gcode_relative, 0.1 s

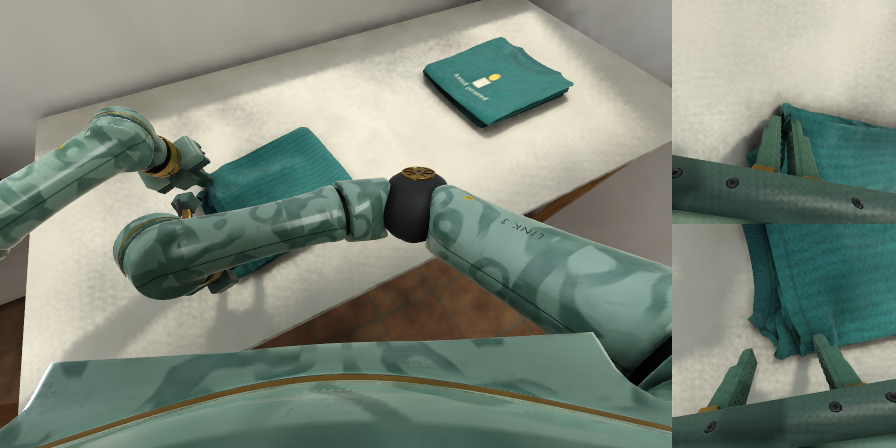R 315 176 846, 27 2 -96, 49 -86 12, 62. L 528 275 828, 36 -9 -93, 47 -84 26, 8. Base. Camera 148 -3 1310, 46 -2 -89, -5 -100 0

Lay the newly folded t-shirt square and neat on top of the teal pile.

T1 G91 G1 X0.4 Y-0.5 Z0.6 A-0.1 B-0.2 C0.0 S64.3
T2 G91 G1 X0.0 Y0.0 Z0.0 A0.0 B0.0 C0.0 S8.1
